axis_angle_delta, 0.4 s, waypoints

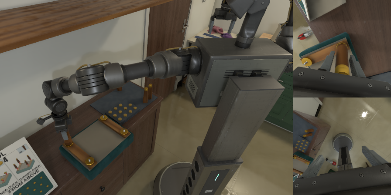R 381 -69 581, 0 0 -100, 0 -100 0, 110. L 30 800 175, 0 0 -100, 99 14 0, 43. Base. Camera -652 525 970, 76 -14 -64, -14 -99 6

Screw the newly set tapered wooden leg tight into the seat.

right position: 0.0 0.0 0.0
left position: 0.0 -0.1 0.1; gripper: 0.0
base: 0.0 0.0 0.0
